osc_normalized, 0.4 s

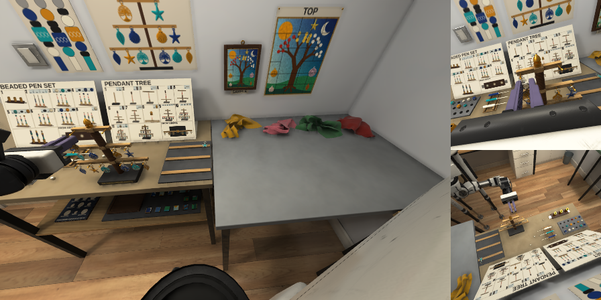R 744 217 224, 92 -36 -18, -36 -93 0, 14. Base. Camera 246 -37 483, 68 -33 -66, -44 -90 0

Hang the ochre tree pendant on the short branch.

[0.031, 0.040, 0.016, -0.013, -0.050, -0.008, 1.00, 0.000, 0.000, 0.000]
